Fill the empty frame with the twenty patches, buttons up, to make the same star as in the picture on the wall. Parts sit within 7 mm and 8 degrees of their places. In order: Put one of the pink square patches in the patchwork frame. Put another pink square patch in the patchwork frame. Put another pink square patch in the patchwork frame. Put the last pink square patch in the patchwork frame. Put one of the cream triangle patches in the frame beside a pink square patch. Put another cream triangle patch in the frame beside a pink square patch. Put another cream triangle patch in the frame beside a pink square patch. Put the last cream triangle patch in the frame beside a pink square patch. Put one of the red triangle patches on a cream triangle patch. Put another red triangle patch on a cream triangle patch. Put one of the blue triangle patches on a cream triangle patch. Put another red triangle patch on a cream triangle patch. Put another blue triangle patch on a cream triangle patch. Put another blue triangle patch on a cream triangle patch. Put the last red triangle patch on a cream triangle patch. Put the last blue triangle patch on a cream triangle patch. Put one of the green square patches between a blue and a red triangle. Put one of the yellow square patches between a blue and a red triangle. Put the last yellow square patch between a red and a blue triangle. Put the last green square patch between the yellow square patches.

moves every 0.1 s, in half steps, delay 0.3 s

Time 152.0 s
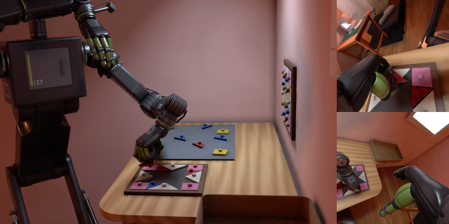C513 R447529557499600500557500418096t515488623i521606624m504606625r487607622l472604602e370491533 L476619566500600501595500532003t518467607i518443609m507455563r490457556l478458551e479584642

L496522483500508500500
L499518496499502498500t500497499i501505497
L498510501t500499499i501504498m500501502r500500502l501501501
Lm500501503r500501503l501501502
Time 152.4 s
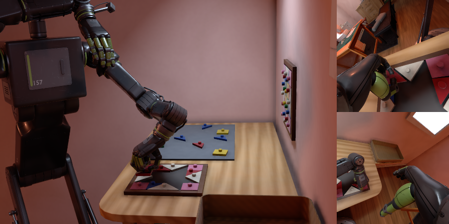C513 R447529557499600500557500418096t515488623i521606624m504606625r487607622l472604602e370491534 L475623555500600501599500517003t518467607i518443609m507455563r490457556l478458551e476579625

Lm500501503
Lm500500502r500501502l500501502
hold
hold
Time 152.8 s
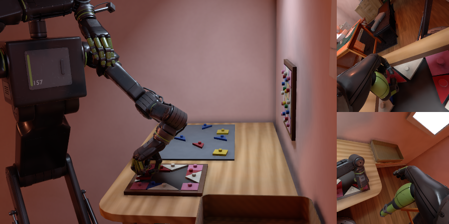C513 R447529557499600500557500418096t515488623i521606624m504606625r487607622l472604602e370491534 L475625555500600500599500517003t518467607i519443609m507456566r490458558l479459553e476579624

L497496503
hold
hold
L496498501
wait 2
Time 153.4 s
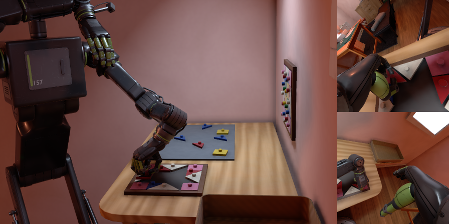C513 R447529557499600500557500418096t515488623i521606624m504606625r487607622l472604602e370491534 L475625555500600500599500517003t518467607i519443609m507456567r490459560l478460554e476580624

L498500501
L498504504500498500500
L498506504
L497506503
L497508500
L496508498
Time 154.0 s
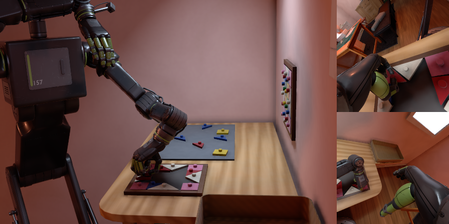C513 R447529557499600500557500418096t515488623i521606624m504606625r487607622l472604602e370491534 L475626555500600500598500517003t518467607i519443609m507456567r490459560l478460554e476580625

L494506500
L494504500
L493504498
L493502498
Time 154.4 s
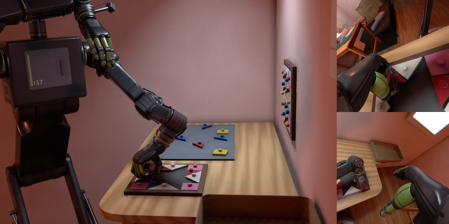C513 R447529557499600500557500418096t515488623i521606624m504606625r487607622l472604602e370491534 L475628555500600500598500518003t518467607i519443609m507456567r490459560l478460554e475580625

hold
L497500500
hold
hold
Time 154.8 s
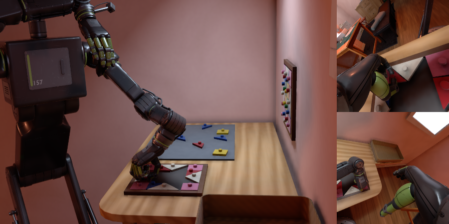C513 R447529557499600500557500418096t515488623i521606624m504606625r487607622l472604602e370491534 L474629555500600500598500518003t518467607i519443609m507456567r490459560l478460554e475581624

hold
Lt500499500i500502499
Lt500500501i500501500
L497496503t500502500i500498500
Lt500504500i500496500
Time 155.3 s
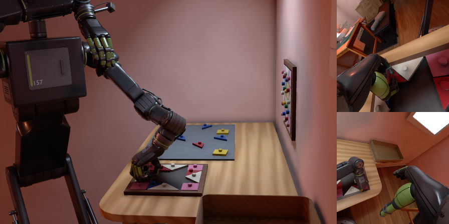C513 R447529557499600500557500418096t515488623i521606624m504606625r487607622l472604602e370491534 L474629555500600500598500518003t518467607i519443609m507456567r490459560l478460554e474581624

Lt499508499i499489499m500500502r500500502l500500501
Lm500501504r500501503l500500502
Lt500502499i499494499m500501505r500502503l500500503
Lt500499500m500500504r500501503
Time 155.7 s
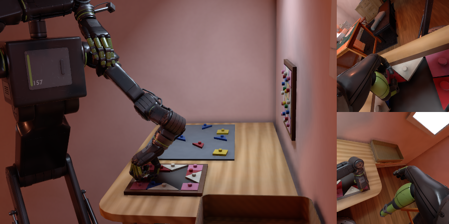C513 R447529557499600500557500418096t515488623i521606624m504606625r487607622l472604602e370491534 L474629555500600500598500518006t518469607i518441609m507456567r490459560l478460554e475581625

L497492500i500501500m500500503
L497484500i500501500r500500502l501500502
L501474507r500500502
L506468523
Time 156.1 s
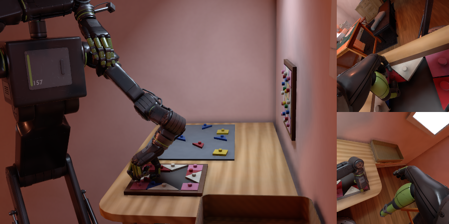C513 R447529557499600500557500418096t515488623i521606624m504606625r487607622l472604602e370491534 L474629555500600500598500518015t517474606i517432608m507457572r490460563l478460557e475581625

L512468545l500501501
L515472568
L522480586e530498582
L526490596e533492592
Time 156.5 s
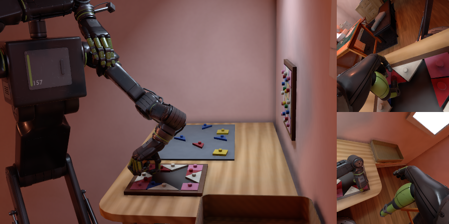C513 R447529557499600500557500418096t515488623i521606624m504606625r487607622l472604602e370491534 L475624557500600500598500518014t517474607i517432608m507457574r490460566l479460559e476581627

L527494600
L527496600
L528498599
L527500597
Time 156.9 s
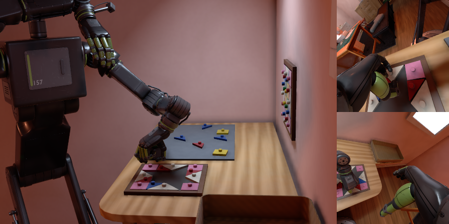C513 R447529557499600500557500418096t515488623i521606624m504606625r487607622l472604602e370491534 L480620575501600500598499517014t517474607i517432608m507457574r490460566l478461560e482581645

L525498599
L527498600
L528498602501502502500
L527498600
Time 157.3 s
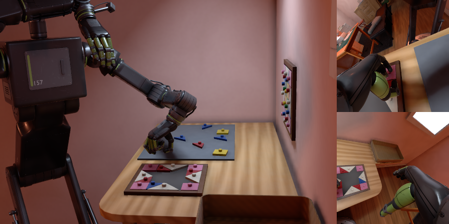C513 R447529557499600500557500418096t515488623i521606624m504606625r487607622l472604602e370491533 L486620597501600500598499517014t517474607i517432608m507457574r490460566l478461560e485577666

L527498600500500500500
L527498600
L527498600e490444563
L528498602e485450554
